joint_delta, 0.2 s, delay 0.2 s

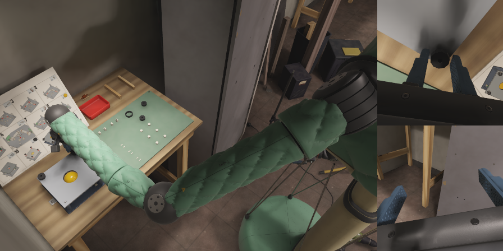R joints -44 21 -20 101 164 -29 -7, 243 -120 693, 80 58 -14, 59 -73 34, 110. L joints 32 52 -24 70 55 -91 -67, 783 721 944, 0 1 -100, 90 43 1, 33. Torso joints 891. Base. Camera -17 894 1983, 44 -45 -78, -69 -72 3

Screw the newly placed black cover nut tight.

L478461580497440466991500 B500500500
